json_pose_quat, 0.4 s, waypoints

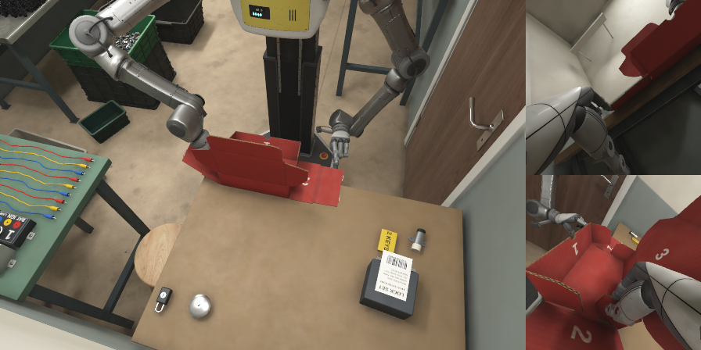R 501 -68 897, 0 1 -100, 14 99 1, 0, tips 17 43 133, 18 56 135, 7 49 68, -11 47 60. L 328 272 783, 90 13 -42, -42 -6 -91, 73, tips 9 10 133, 16 -112 134, 7 -47 81, -11 -43 71. Base. Camera 1036 279 1808, -49 -21 -84, -28 96 -7
{"right": {"position": [0.501, -0.068, 0.897], "rotation": [0.001, -0.068, -0.998, -0.003], "gripper": 0.000, "thumb": [0.017, 0.043, 0.133], "index": [0.018, 0.056, 0.135], "middle": [0.007, 0.049, 0.068], "ring": [-0.011, 0.047, 0.060]}, "left": {"position": [0.328, 0.272, 0.783], "rotation": [0.408, -0.638, 0.551, -0.352], "gripper": 0.073, "thumb": [0.009, 0.010, 0.133], "index": [0.016, -0.112, 0.134], "middle": [0.007, -0.047, 0.081], "ring": [-0.011, -0.043, 0.071]}, "base": [0.000, 0.000, 0.000]}

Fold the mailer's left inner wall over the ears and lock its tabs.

{"right": {"position": [0.502, -0.070, 0.887], "rotation": [0.010, -0.070, -0.998, 0.001], "thumb": [0.020, 0.070, 0.121], "index": [0.024, 0.028, 0.120], "middle": [0.007, 0.048, 0.068]}, "left": {"position": [0.363, 0.276, 0.772], "rotation": [0.415, -0.639, 0.544, -0.351], "thumb": [0.009, 0.009, 0.133], "index": [0.016, -0.112, 0.135], "middle": [0.006, -0.047, 0.080]}}
